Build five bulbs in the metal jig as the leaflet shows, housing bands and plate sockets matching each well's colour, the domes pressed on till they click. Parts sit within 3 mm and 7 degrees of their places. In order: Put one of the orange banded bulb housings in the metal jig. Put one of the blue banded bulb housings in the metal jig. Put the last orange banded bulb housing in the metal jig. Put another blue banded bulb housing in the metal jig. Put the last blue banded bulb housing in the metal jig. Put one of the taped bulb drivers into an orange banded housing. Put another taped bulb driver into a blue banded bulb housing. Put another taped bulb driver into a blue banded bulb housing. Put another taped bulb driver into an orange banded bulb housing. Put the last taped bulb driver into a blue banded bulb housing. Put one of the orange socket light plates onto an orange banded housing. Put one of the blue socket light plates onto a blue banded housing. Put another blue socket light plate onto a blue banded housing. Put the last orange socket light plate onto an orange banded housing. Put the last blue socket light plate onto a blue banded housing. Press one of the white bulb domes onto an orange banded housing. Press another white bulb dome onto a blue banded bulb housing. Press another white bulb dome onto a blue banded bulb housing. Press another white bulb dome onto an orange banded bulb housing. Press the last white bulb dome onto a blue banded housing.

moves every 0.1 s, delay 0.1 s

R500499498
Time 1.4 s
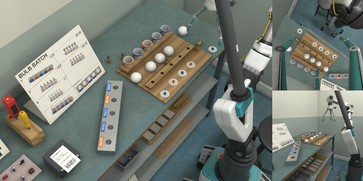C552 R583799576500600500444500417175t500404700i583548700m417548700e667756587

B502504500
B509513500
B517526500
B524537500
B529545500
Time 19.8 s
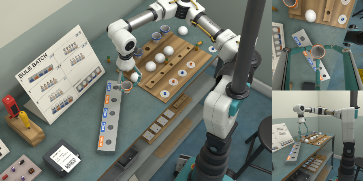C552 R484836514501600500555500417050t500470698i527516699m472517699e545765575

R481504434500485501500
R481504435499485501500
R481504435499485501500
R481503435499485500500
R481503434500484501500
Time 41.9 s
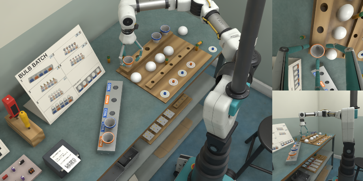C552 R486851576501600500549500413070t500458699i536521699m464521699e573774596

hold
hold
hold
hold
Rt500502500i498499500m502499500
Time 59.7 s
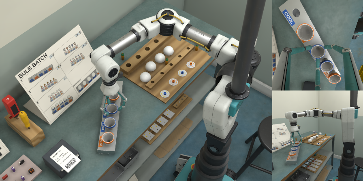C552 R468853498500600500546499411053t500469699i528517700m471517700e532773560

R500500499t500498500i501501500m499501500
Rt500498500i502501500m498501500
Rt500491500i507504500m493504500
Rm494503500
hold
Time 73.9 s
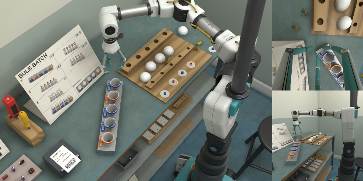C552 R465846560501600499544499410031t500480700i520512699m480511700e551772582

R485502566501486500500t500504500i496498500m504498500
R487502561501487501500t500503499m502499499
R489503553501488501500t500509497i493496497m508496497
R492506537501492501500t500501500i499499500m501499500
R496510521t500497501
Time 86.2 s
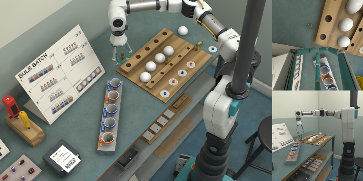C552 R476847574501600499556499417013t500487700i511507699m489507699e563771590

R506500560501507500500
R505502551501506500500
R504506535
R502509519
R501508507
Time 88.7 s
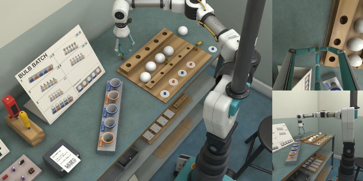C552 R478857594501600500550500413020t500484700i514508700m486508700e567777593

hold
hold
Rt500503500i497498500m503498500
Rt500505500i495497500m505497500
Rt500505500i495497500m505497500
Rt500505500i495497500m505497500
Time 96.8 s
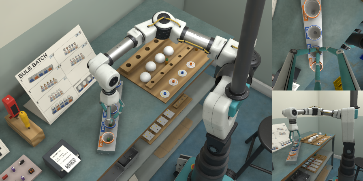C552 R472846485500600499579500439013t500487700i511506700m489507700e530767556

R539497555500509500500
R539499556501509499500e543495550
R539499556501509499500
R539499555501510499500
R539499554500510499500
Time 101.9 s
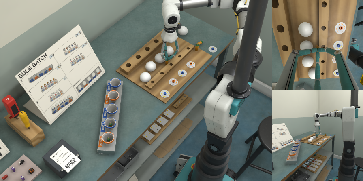C552 R538855584500600499534499406002t500492699i506504700m493504700e624775603

Rm508496497
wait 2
R499489498
R497478495
R488468484501497500500
R478467471501495500500
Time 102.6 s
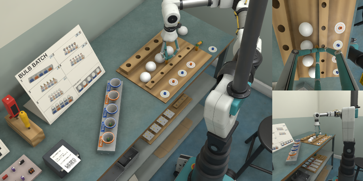C552 R537851583500600499534499406002t500493699i506504700m493504700e622774603

R468474459500493500500
R462482452500492500500e450488500
R460489448500491500500e444489497
R458491447500491500500e442489494
R458491447500491500500e440490490
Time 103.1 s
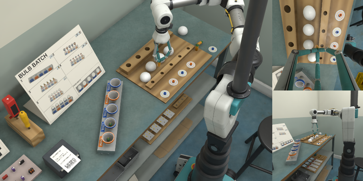C552 R523842565501600500544500410002t500493699i506504700m493504700e600768602

R458492447499491500500e441492487
R459492447499491500500
R459492447500491501500
R459492447500491501500
R459492447500491501500
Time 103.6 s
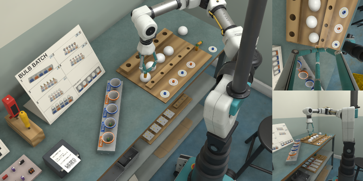C552 R505839543501600500556499417002t500493699i506504700m493504700e573764594

R458492447500491501500
R459492447500491501500
R459492447500491501500e451494464
R459492447499491500500
R459491447500491501500
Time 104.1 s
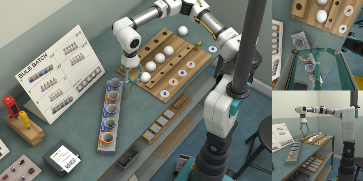C552 R487836520501600500566500425002t500493699i506504700m493504700e550762579

R459492448500491501500
R462493452500491501500
R468495459500492501500
R478501471
R488506483500497501500
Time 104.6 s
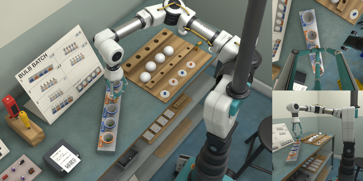C552 R471834500501600500575499434002t500493699i506504700m493504700e534761561

R495507492
hold
hold
hold
hold
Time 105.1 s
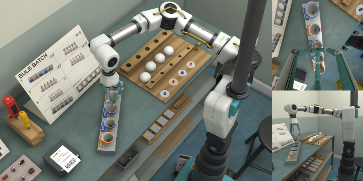C552 R469836497500600500577500436002t500493699i506504700m493504700e533763559

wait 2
R500509498
R500519498
R500528498
R500530498
R500528498
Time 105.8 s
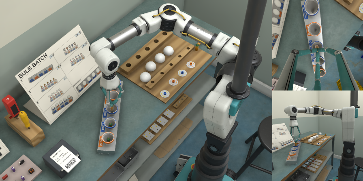C552 R469844497500600500577500436002t500493699i506504700m493504700e532767560

R499524499
R499520499
R499516499
R500510499
hold
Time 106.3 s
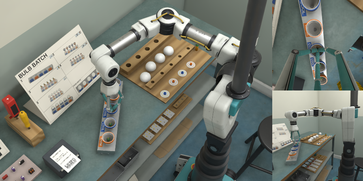C552 R469852497500600500577500436002t500493699i506504700m493504700e532771560

hold
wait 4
R501500499
hold
hold
hold
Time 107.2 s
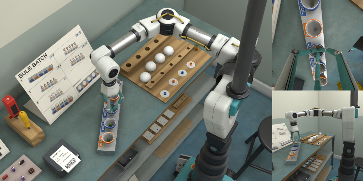C552 R469853497500600500577500436002t500492699i506504700m493504700e532772560

Rt500504499i493496497m507496497
Rt500501499i498499498m502499498
Rt500496500i503502499m497502499
Rt500495500i505503500m496503500
Rt500495501m495503501
Rm498501501
R501494499m498501500
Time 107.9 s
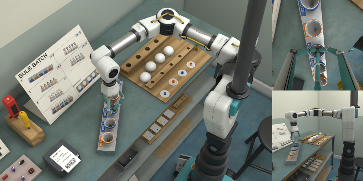C552 R469853497500600500577500436011t500487700i509506699m491506699e532772560

R502484500m498501501
R510480509500502500500
R524484523500505500500t500501500
R537491537500508500500m500499500
R545495544500509500500
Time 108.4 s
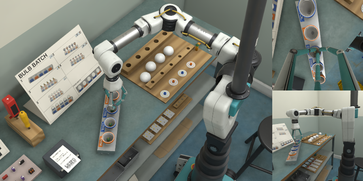C552 R475848504500600500573500432013t500488700i511506700m488507700e538768568

R548497546500510500500
R548498545500510499500m501500499e549497544
R548498545500509499500e551496540
R548498545500509499500
R548498546500509499500
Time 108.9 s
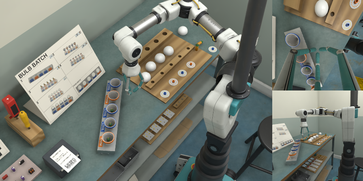C552 R495847525499600499563500422012t500488700i511507700m489506699e559766587

R548498546500510499500
R548498546501510499500
R548498545501510499500
R548498545501509499500
R547498545500509499500e568504517
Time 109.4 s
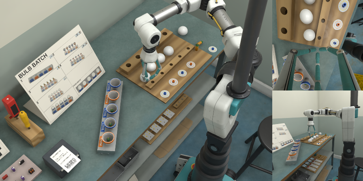C552 R516846545499600500551500414012t500488700i511507700m489506699e586768600

R548497546500509499500e569504512
R548497546500509499500e571504508
R548497546500510499500
R547498545501510499500
R547498545501510499500
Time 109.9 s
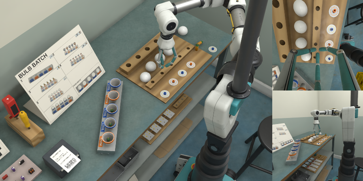C552 R536846566500600499539499408012t500488700i511507700m489506699e616770604

R548498545501509499500
R548497545500509499500
R548497546500509500500
R547498546501509500500
R548498546501510499500
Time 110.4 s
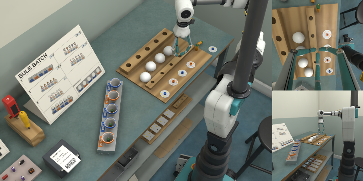C552 R556845587500600499526499403012t500488700i511506700m489506699e644776599

R548498545501510499500
R548497546500510499500
R545498543501509500500
R541500539501508500500
R531503529501506499500
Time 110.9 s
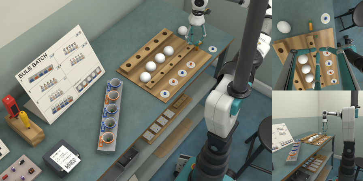C552 R576845606500600499512499401012t500488700i511506700m489506699e663780590

R520507518
R509508508
R503506503501501500500
hold
hold
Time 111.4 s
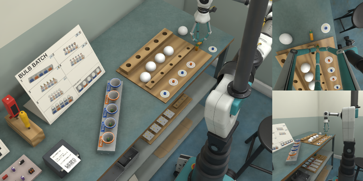C552 R581848612500600500508500400012t500488700i511506700m489506699e666781588

R500499498500500500500
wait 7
R501507497t500496500i503502500m496502500
R502515497
R502519497
R502517498
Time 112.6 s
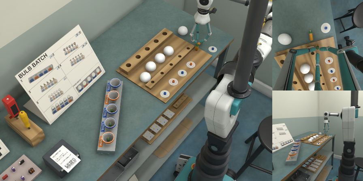C552 R581851611500600500508500400019t500484700i514508700m486508699e667782588

R501510498
hold
hold
hold
Rt500503500i497498500m502499500
Rt500505500i496497500m504498500
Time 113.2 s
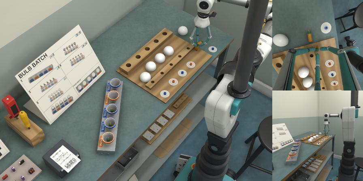C552 R581855611500600500508500400020t500484700i514508700m486508699e667782587

Rt500505500i496497500
Rt500505500i495497500m504498500
Rt500505500i495498500m504498500
Rt500505500i495498500m504498500
Rt500500499i495497500m504498500
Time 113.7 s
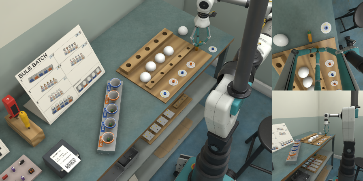C552 R581855611500600500508500400005t500492700i507504700m491505699e667782587

Rt500502499i498498499m502499499
Rt500506498i493496497m507496497
hold
Rt500504499i494497497m506496497
Rt500504498
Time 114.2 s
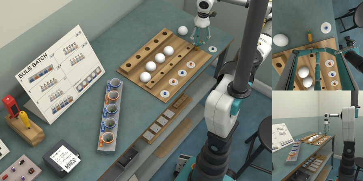C552 R581855611500600500508500400002t500494699i506503700m491505700e667782587

hold
hold
Rt500505499m507496498
Ri493496498
R500499499i493496497
R499493498
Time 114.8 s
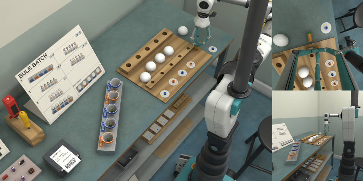C552 R581855611500600500508500400002t500494699i506503700m491505700e667782587

R497482496
R487474488500498500500
R472473476500495500500
R458479464500492500500
R450485457500491500500
